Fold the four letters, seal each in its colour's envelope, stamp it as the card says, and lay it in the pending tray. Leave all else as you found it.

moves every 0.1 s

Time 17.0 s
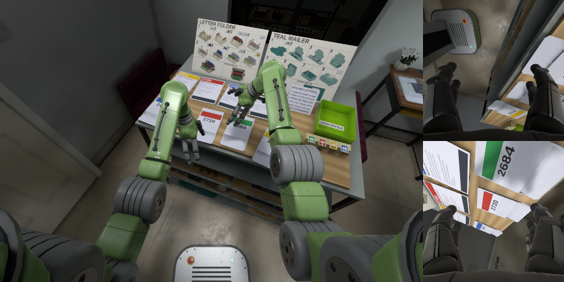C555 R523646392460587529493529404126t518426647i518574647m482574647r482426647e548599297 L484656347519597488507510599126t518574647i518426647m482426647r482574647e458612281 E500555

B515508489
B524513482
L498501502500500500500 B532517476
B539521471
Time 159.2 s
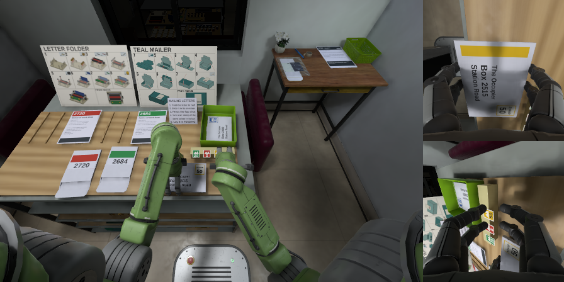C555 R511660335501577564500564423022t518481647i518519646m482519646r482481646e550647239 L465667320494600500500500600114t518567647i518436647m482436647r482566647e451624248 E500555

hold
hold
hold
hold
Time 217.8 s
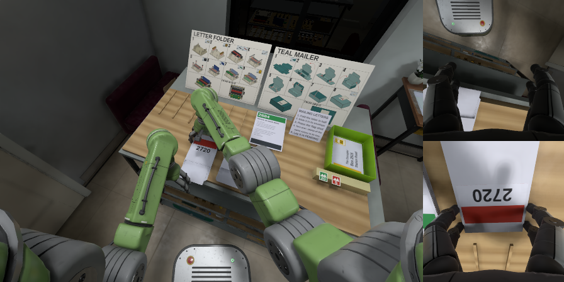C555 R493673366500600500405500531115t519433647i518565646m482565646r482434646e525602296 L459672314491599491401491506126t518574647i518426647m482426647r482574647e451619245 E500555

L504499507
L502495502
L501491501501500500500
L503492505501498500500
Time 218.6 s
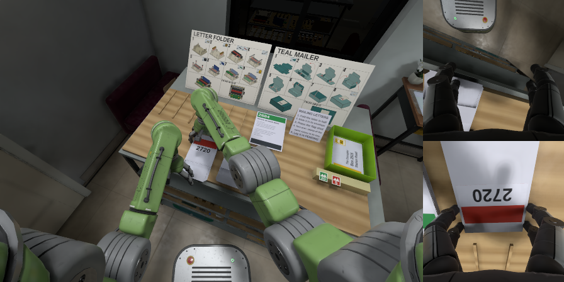C555 R493673366500600500405500531115t519433647i518565646m482565646r482434646e525602296 L461671320491599491400491500126t518574647i518426647m482425647r482574647e452618251 E500555

L502502501500498500500
L504501504500495500500m500501500
L506501507500492501500m500502500
L507501508500490501500
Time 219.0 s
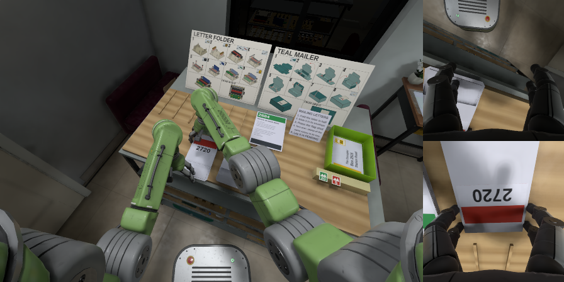C555 R493673366500600500405500531115t519433647i518565646m482565646r482434646e525602296 L463671322493599491400492495126t518574647i518426647m482425646r482574647e453617253 E500555

Ri500484502r500519503 L507501508500490501500
L507501509500491501500m500503501
L507501510500493501500
L505501506500496501500
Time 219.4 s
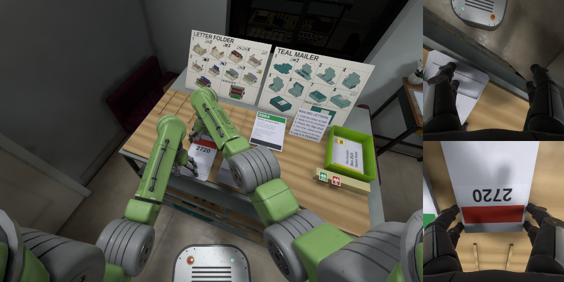C555 R493673366500600500405500531115t519433647i518565646m482565646r482434646e525602296 L465671326494599490402492482126t518574647i518426647m482425646r482574647e454616258 E500555

Lm500503501
Lm500504501
hold
R501501499 L500500498m500504502
L498496497499501501500
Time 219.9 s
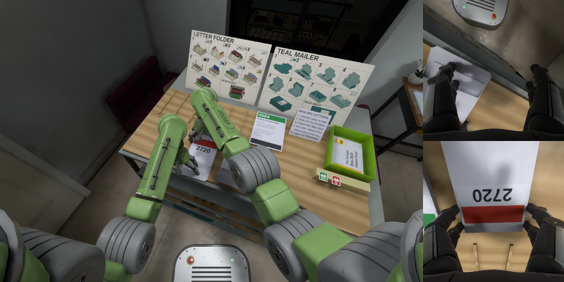C555 R493673366500600500405500531115t519433647i518565646m482565646r482434646e525602296 L466671327494599490402492480126t518574647i518426647m482425646r482574647e454616258 E500555

L497492494499504501500
L494493489500508500500m500502501
L492497486500511500500m500498500
L492504487500509500500m500498499
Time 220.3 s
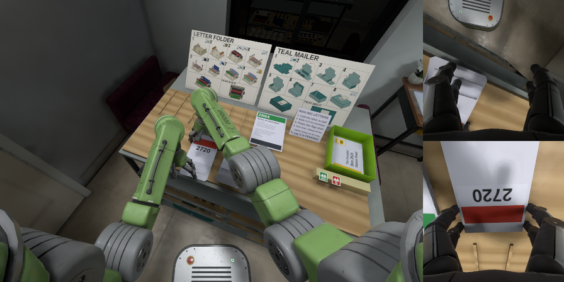C555 R493673366500600500405500531115t519433647i518564646m482565646r482434646e525602296 L464669323493599491401492490126t518574647i518426647m482428647r482574647e453616254 E500555

L496507493500506500500m500498499
L499506498500501501500
L502502502500497501500
L506500505500494500500
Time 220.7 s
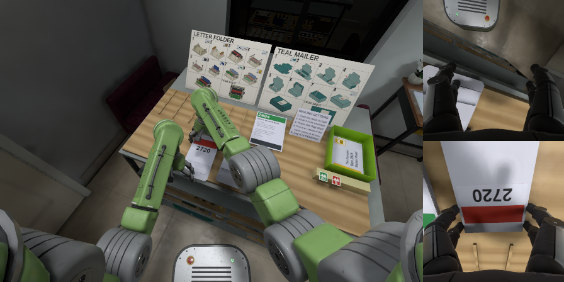C555 R493673366500600500405500531115t519433647i518564646m482565646r482434646e525602296 L463671322492599491401491493126t518574647i518426647m482426647r482574647e453617253 E500555

L508499508500491500500
L508499510500491500500
L507500509500493500500
L505500506500496500500
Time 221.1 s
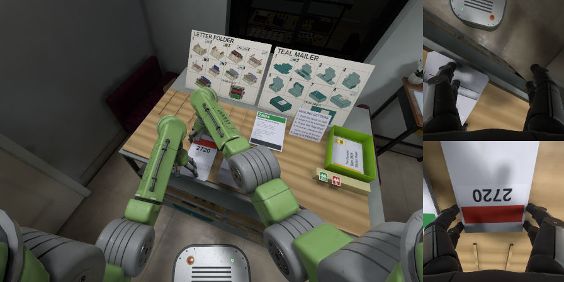C555 R493673366500600500405500531115t519433647i518564646m482565646r482434646e525602296 L466671326493599490402491481126t518574647i518426647m482426647r482574647e454616257 E500555

L502499503
L500494500
L499490495
L496490484
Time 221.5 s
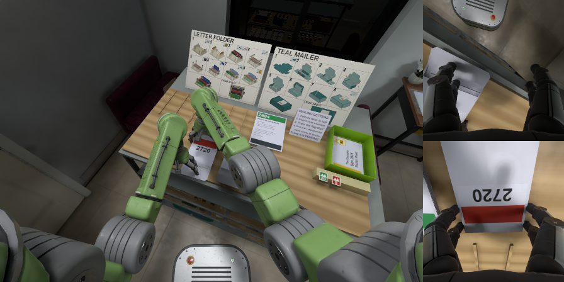C555 R493673366500600500405500531115t519433647i518564646m482565646r482434646e525602296 L466670327493599490402491480126t518574647i518426647m482426647r482574647e454614258 E500555

L492493474
L490494467
L489495466
L491496472
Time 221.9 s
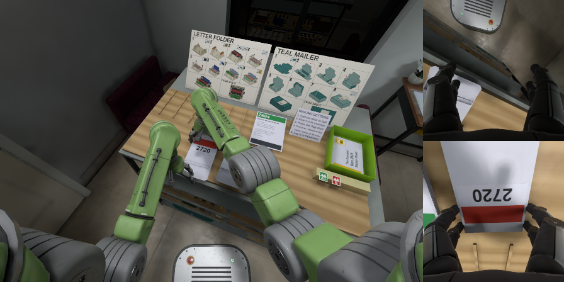C555 R493673366500600500405500531115t519433647i518564646m482565646r482434646e525602296 L463666316493599490402491480126t518574647i518426647m482426647r482574647e451615246 E500555

L494497480
L498498490
hold
L500500499
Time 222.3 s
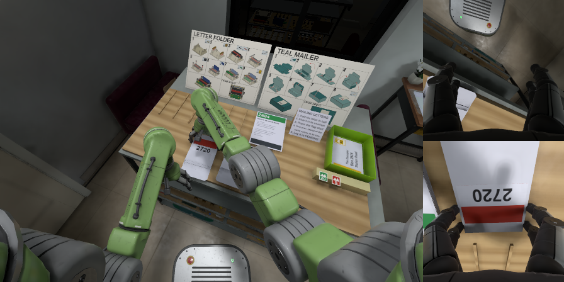C555 R493673366500600500405500531115t519433647i518564646m482565646r482434646e525602296 L460666310493599490402491480126t518574647i518426647m482426647r482574647e450615241 E500555

L500500499
hold
R500499497497500501500 L500502496503499499500
R500498495494500502500 L499503492506499498500
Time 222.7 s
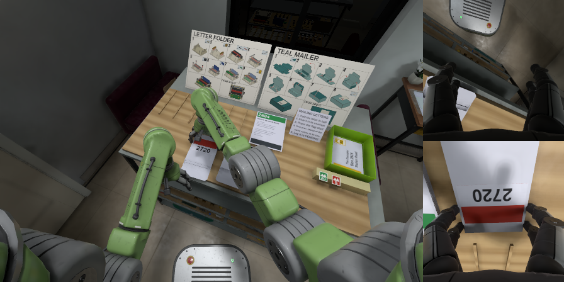C555 R493673366500600500405500531115t519433647i518564646m482565646r482434646e525601296 L460666310493599490402491480126t518574647i518426647m482426647r482574647e450615240 E500555

R499496493490500503500 L498501489509500497500
R498494491486500505500 L498497490510500496500
R497493490484500505500 L499495495511500496500
R498494491485500505500e498486516 L501494500511500497500e498526486
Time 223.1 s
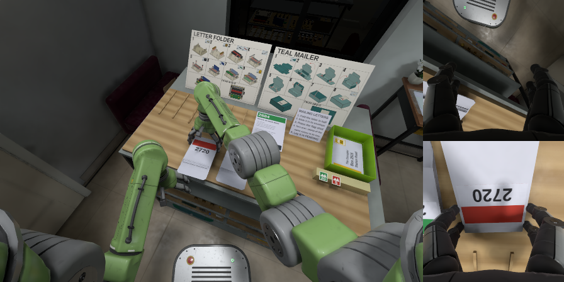C555 R492671362494598481405500531115t519433647i518564646m482565646r482434646e524595304 L460665307499600505402500479126t518574647i518426647m482426647r482574647e448619229 E500555

R499495494488500504500 L502493504510500497500
R500497496492500503500 L503491507508500498500
L503488507505500499500
L504486506503500499500
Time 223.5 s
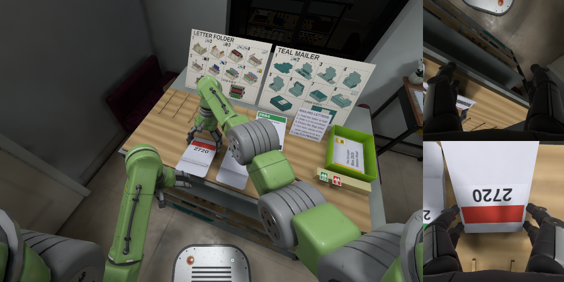C555 R492669360490595469405500531115t519433647i518564646m482565646r482434646e524592309 L460662309502599516402505479126t518574647i518426647m482426647r482574647e448624226 E500555

L504485508
R501500499501500500500 L504486511500500500500
R501501501504500499500 L505492514497500501500
R502501502506500498500 L506498516494500502500
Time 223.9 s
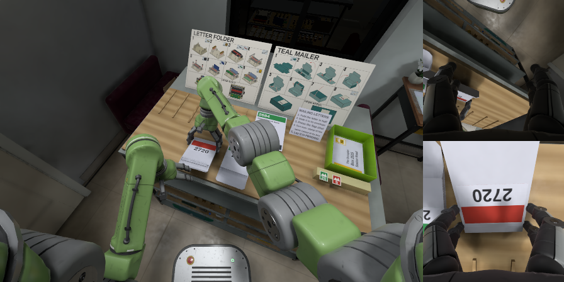C555 R492670360490595470405500531115t519433647i518564646m482565646r482434646e524593308 L462656313502598517402506479126t518574647i518426647m482426647r482574647e449622233 E500555

R502501503509500497500 L506504517493500502500
R503502504511500496500 L507509517492500503500
R502503504512500496500 L507513516491500503500
R502503505512500496500 L507515516490500503500
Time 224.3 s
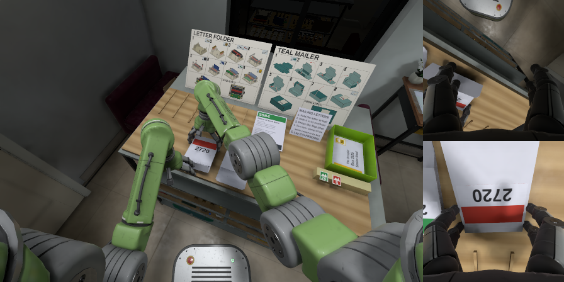C555 R493671363495599485405500531115t519433647i518564646m482565646r482434646e525598301 L464660321498600504402499479126t518574647i518426647m482426647r482574647e451619246 E500555

R502503505511500497500 L505515515490500503500
R502503504509500497500 L505514514491500503500
R502503503507500498500 L505511512494500502500
R501502501504500499500 L504509509497500502500
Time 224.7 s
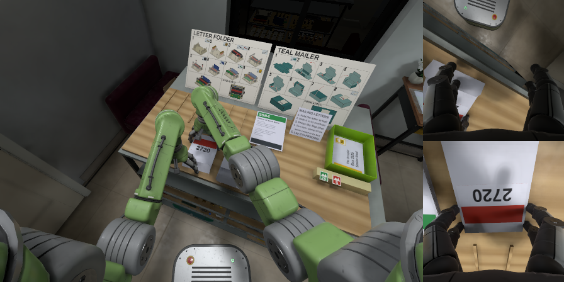C555 R493672365499600497405500531115t519433647i518564646m482565646r482434646e525603296 L466665326495599491402493479126t518574647i518426647m482426647r482574647e454617258 E500555

R501501499502500499500 L503508506
L502507504
L501505502
R501501499 L501504500
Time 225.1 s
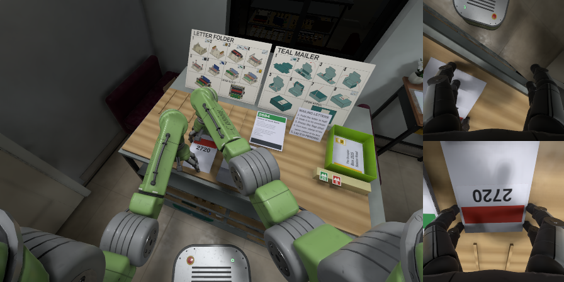C555 R493672366500600500405500531115t519433647i518565646m482565646r482434646e525603295 L467668329493599490403491479126t518574647i518426647m482426647r482574647e455618261 E500555

hold
L500503499
L499499497m500499500
L499493493
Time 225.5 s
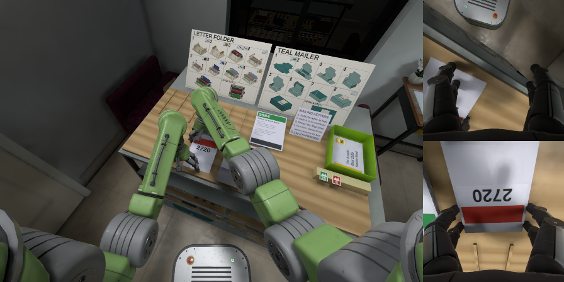C555 R493672366500600500405500531115t519433647i518565646m482565646r482434646e525603296 L467668329495599490402493480126t518574647i518426647m482426646r482574647e454618261 E500555

L497487488
L496485484
L497489488
hold
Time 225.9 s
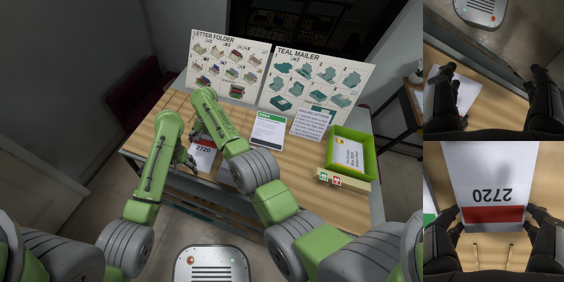C555 R493672366500600500405500531115t519433647i518565646m482565646r482434646e525603295 L466664324494599490403492479126t518574647i518426647m482425647r482574647e453615256 E500555

L500499499
hold
L500500500
L498498504500501497500
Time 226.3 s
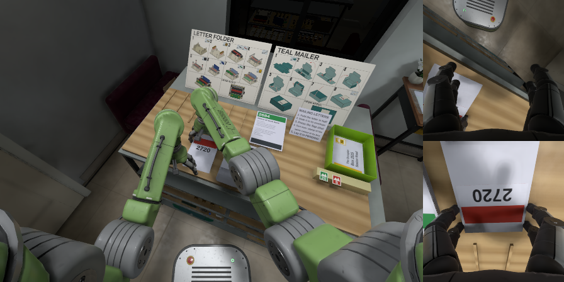C555 R493672366500600500405500531115t519433647i518564646m482565646r482434646e525603295 L465663324493599490403491479126t518574647i518426647m482425647r482574647e454615256 E500555

R501500499 L495495511501502493500
R501495499501500503500 L491491522501504487500
R501487499502500506500 L487489531502507482500
R502476499503500511500 L485486537503508478500
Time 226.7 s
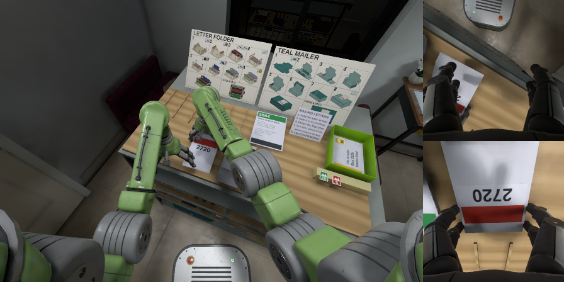C555 R494671366497600501405497531115t519433647i518564646m482565646r482434646e527604294 L463661331506599490401505483126t518574647i518426647m482425647r482574647e452614263 E500555

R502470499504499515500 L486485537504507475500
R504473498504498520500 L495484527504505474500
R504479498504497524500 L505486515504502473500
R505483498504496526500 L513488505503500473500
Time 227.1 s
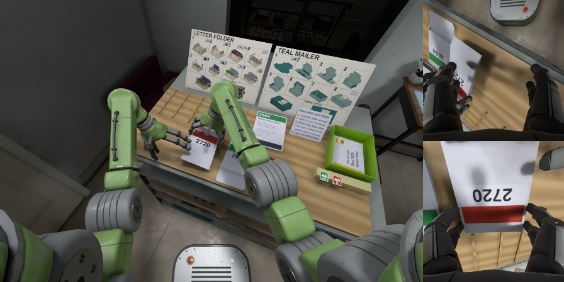C555 R494661365474596506408473529115t519433647i518564646m482565646r482434646e535606287 L460655344540591492408540493126t518574647i518426647m482425647r482574647e445611273 E500555

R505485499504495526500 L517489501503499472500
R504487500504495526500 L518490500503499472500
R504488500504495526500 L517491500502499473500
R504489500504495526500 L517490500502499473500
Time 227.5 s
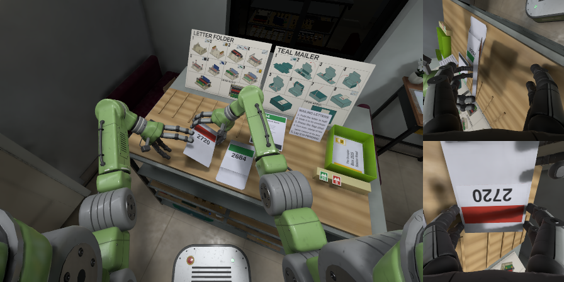C555 R494654366440580509423440520115t519433647i518564646m482565646r482434646e544610284 L467650345572569496431572495126t518574647i518426647m482425647r482574647e441612273 E500555

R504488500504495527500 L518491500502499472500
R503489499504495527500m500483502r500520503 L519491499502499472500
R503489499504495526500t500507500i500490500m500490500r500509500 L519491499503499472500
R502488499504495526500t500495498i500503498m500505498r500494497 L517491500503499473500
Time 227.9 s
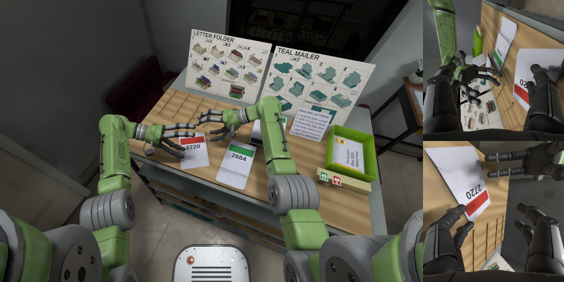C555 R495649366415552508449414511090t519443649i518550648m482548648r482452649e549614284 L476646346593536498464593496126t518574647i518426647m482425647r482574647e440616273 E500555

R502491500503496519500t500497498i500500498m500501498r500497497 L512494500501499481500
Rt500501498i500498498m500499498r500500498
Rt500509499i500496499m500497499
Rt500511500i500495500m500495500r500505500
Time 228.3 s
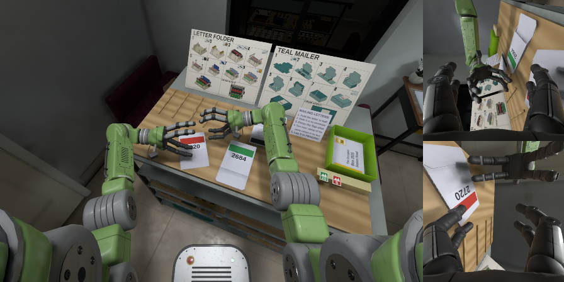C555 R495646366405532505468405506085t519446646i518546646m482547646r482452646e551615286 L480643346599514500486599498126t518574647i518426647m482425647r482574647e440618273 E500555

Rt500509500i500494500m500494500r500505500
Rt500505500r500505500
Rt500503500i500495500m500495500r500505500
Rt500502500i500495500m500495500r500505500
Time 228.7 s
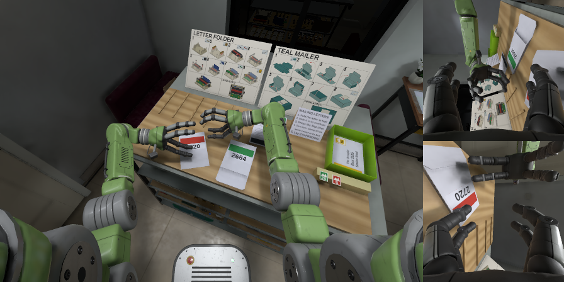C555 R495646366406532505468405506070t519454646i518541646m482541646r482457646e551615286 L480643346599515500485599498126t518574647i518426647m482425647r482574647e440618274 E500555

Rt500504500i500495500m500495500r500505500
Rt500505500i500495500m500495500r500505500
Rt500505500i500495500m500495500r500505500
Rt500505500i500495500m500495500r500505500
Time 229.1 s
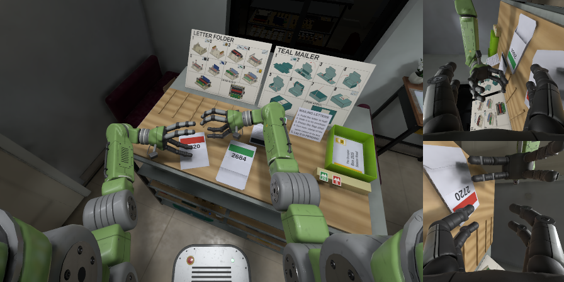C555 R495646366406532505468405506061t519459647i518536646m482536646r482462646e551615286 L480643346599515500485599498126t518574647i518426647m482425647r482574647e440618274 E500555

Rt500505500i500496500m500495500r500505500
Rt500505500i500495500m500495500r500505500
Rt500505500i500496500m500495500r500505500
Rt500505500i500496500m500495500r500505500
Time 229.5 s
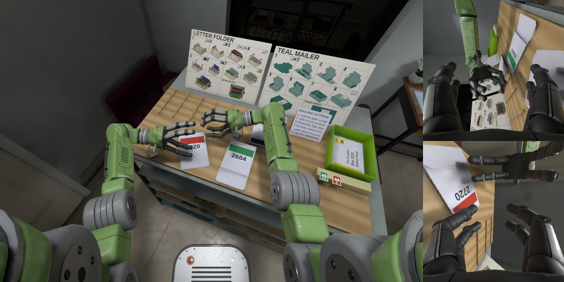C555 R495646366406532505468405506049t519465647i518530646m482530646r482469647e551615286 L480643346599515500485599498126t518574647i518426647m482425647r482574647e440618274 E500555

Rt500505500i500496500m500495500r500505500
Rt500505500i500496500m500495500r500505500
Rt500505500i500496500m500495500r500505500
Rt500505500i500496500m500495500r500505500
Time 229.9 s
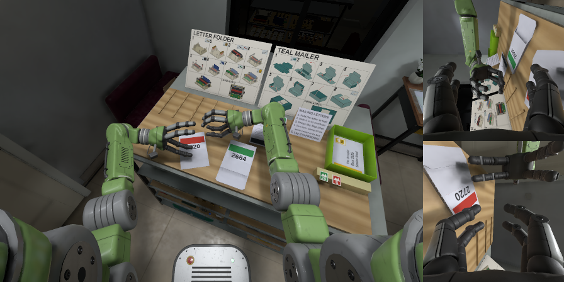C555 R495646366406532505468405506038t519471647i518525646m482524646r482474646e551615286 L480643346599515500485599498126t518574647i518426647m482425647r482574647e440618274 E500555

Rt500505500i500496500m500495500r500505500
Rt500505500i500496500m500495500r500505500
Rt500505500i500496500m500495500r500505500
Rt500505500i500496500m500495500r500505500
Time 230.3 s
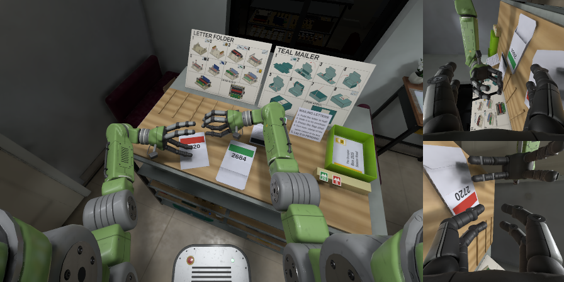C555 R495646366406532505468405506027t519478647i518521646m482518646r482480646e551615286 L480643346599515500485599498126t518574647i518426647m482425647r482574647e440618274 E500555

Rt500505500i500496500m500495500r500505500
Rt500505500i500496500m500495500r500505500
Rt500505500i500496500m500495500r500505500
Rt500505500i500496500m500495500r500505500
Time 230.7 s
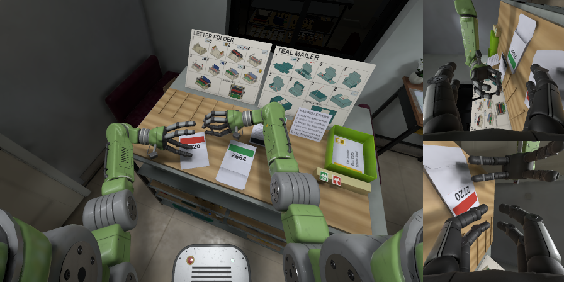C555 R495646366406532505468405506016t519484647i518516646m482512647r482486647e551615286 L480643346599515500485599498126t518574647i518426647m482425647r482574647e440618274 E500555

Rt500505500i500496500m500495500r500505500
Rt500505500i500496500m500495500r500505500
Rt500496500i500503500m500507500r500495500 L499499499
R498500499501499496500t500489500i500509500m500514500r500488500 L493499499
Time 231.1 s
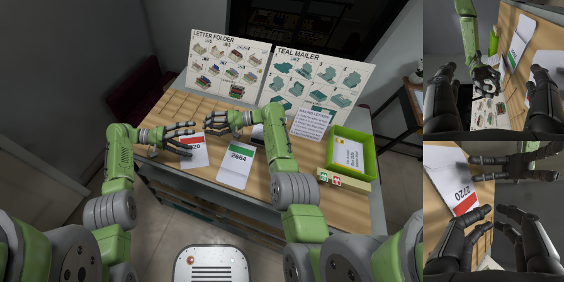C555 R495646366406532505468405506007t519489647i518513646m482508647r482491647e551615286 L480643346599515500485599498126t518574647i518426647m482425647r482574647e440618274 E500555

R496502500501498491500t500484500i500515500m500519500r500482500 L484499499
R492504501501498485500t500483500i500518500m500520500r500481500 L474499499
R489507501501497480500t500482500i500519500m500519500r500481500 L469500499
R486508500502496476500t500482500i500519500m500519500r500481500 L472500499
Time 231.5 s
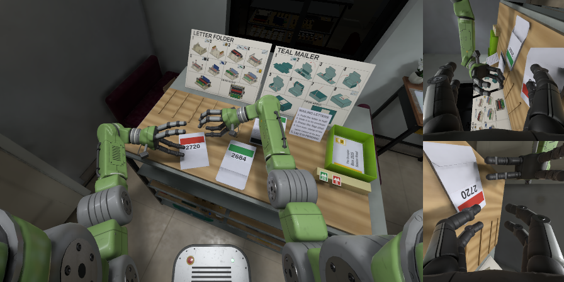C555 R492648367413550503450413504048t519468647i518532646m482531647r482469647e548612288 L470643346599515500485599498126t518574647i518426647m482425647r482574647e436616276 E500555

R485509501502495473500t500482500i500519500m500519500r500481500 L480500499
R485509501502495472500t500482500i500519500m500519500r500481500 L490499498
R485509501502496472500t500482500i500519500m500519500r500481500
R485509501502496472500t500483500i500518500m500519500r500481500 L501499499
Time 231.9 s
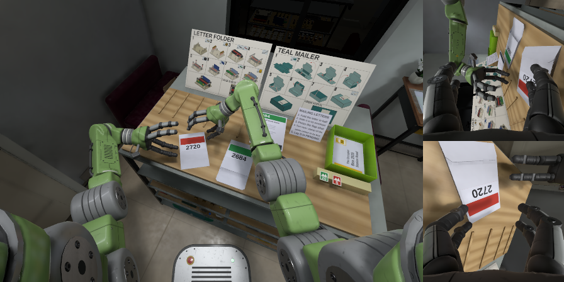C555 R487653367435576499424435498088t519447647i518552647m482551647r482449647e540607292 L465643346599515500485599498126t518574647i518426647m482425647r482574647e434615277 E500555

R485510501502496473500t500482499i500518499m500518499r500482499
R484510501502495473500t500488500i500514500m500514499r500486499
R485510500502495473500t500493500i500508500
R486509500503496474500
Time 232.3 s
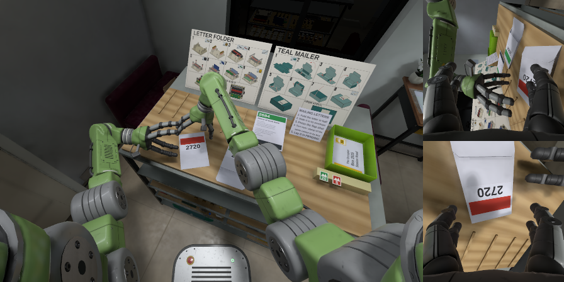C555 R481659368473596498404473490126t519427647i518574646m482574646r482426646e526600297 L465643346599515500485599498126t518574647i518426647m482425647r482574647e434615278 E500555

R488509500503497477500
R491506500502497483500
R495503499501498490500
R499501499501499495500
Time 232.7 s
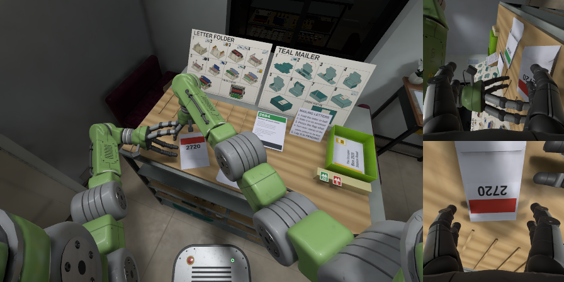C555 R478662369498600500401498486126t519426647i518574647m482574646r482426646e516595301 L465643346599515500485599498126t518574647i518426647m482425647r482574647e434615277 E500555

hold
hold
hold
hold
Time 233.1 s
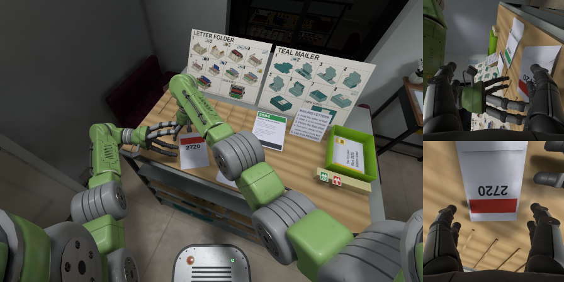C555 R477662369500600500401500485126t519426647i518574647m482574646r482426646e515595301 L465643346599515500485599498126t518574647i518426647m482425647r482574647e434615277 E500555

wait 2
L502499498
L502498498
R501499498
hold
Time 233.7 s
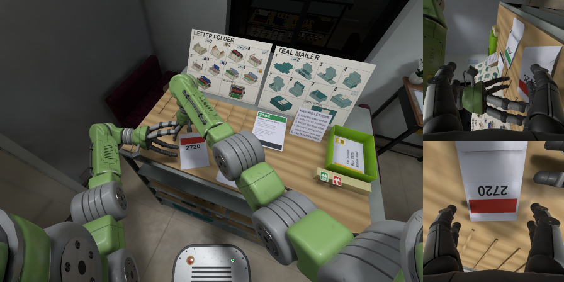C555 R477662369500600500401500485126t519426647i518574647m482574646r482426646e515595301 L465643346599515500485599498126t518574647i518426647m482425647r482574647e434615277 E500555

hold
R501500499
R501506499
R502512499
R502515498
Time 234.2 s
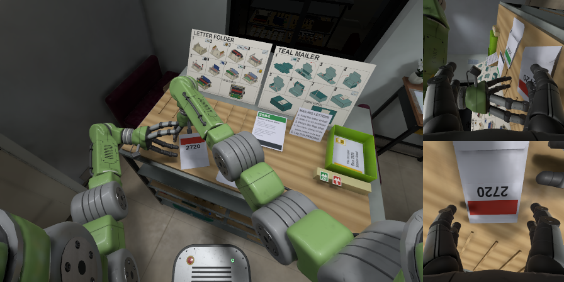C555 R477665369500600500401500485126t519426647i518574647m482574646r482426646e515596301 L465643346599515500485599498126t518574647i518426647m482425647r482574647e434615277 E500555

R502514499
R501513499500501500500
R501510499
R501509498500500501500
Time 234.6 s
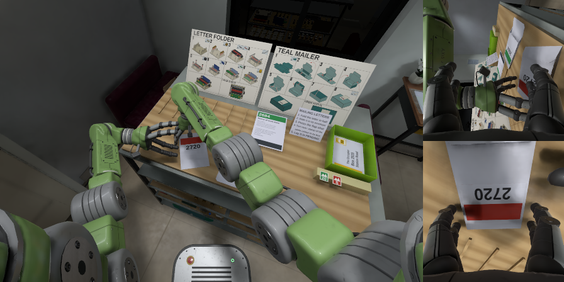C555 R477670369500600500401500486126t519426647i518574647m482574646r482426646e515598302 L465643346599515500485599498126t518574647i518426647m482425647r482574647e434615277 E500555

R501508498
R501505499
hold
hold
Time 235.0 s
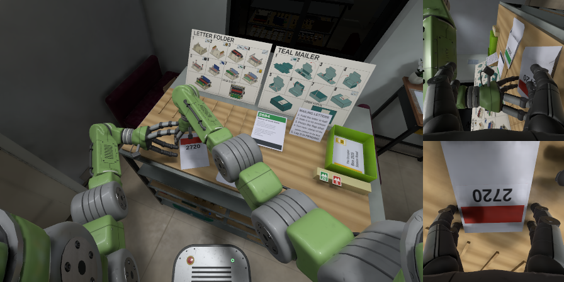C555 R477673369500600500401500486126t519426647i518574647m482574646r482426646e515599302 L465643346599515500485599498126t518574647i518426647m482425647r482574647e434615277 E500555

hold
Rt500505500i500495500m500494500r500506500
hold
Rt500505500i500495500m500494500r500506500
Rt500504500i500495500m500495500r500506500
Rt500504500i500495500m500494500r500506500
Rt500504500i500495500m500494500r500507500
Rt500504500i500494500m500499500r500501500
Rt500505501i500494501m500500501r500501501
Rt500503501i500498501m500496501r500505502
